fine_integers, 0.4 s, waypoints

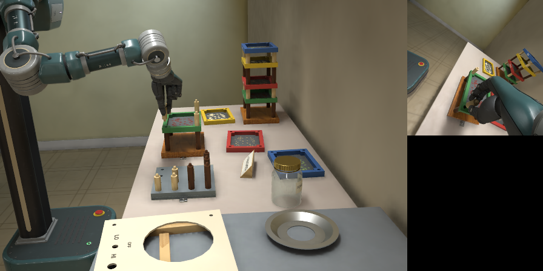R 455 -285 148, 0 0 -100, 24 97 0, 6, tips 15 36 124, 24 58 125, 6 57 125, -10 42 56, -22 42 51. Base. Camera 503 -1445 469, 5 94 -33, 100 -7 -4
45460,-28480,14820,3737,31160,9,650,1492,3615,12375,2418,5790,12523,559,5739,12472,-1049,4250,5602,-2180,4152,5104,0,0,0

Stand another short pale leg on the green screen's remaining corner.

45605,-28503,14188,3783,31154,55,0,1700,5130,11864,2220,4855,12192,542,5041,12166,-1073,4277,5568,-2128,4140,5166,13,20,0
